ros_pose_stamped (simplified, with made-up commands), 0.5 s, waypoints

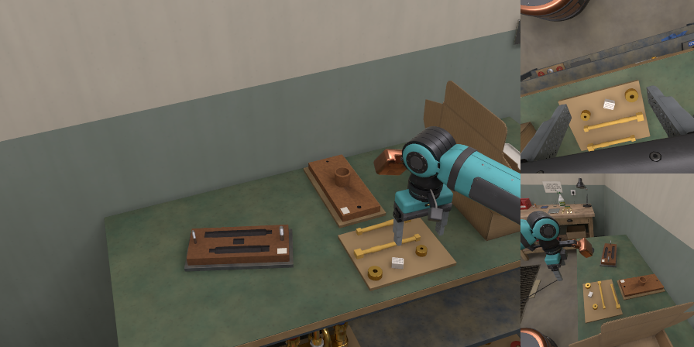R 541 255 248, 0 0 -100, 4 100 0, 89. Base. Camera -245 777 1138, 77 -17 -61, -28 -96 -8
pose: {position: {x: 0.5406, y: 0.2550, z: 0.2478}, orientation: {x: -0.018, y: -1.000, z: 0.001, w: 0.000}}
gripper: {position: 0.0895}
base: {forward: 0.0000, left: 0.0000, turn_left: 0.000}

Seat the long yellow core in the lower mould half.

pose: {position: {x: 0.6131, y: 0.2566, z: 0.1996}, orientation: {x: -0.305, y: -0.952, z: 0.001, w: 0.002}}
gripper: {position: 0.0347}
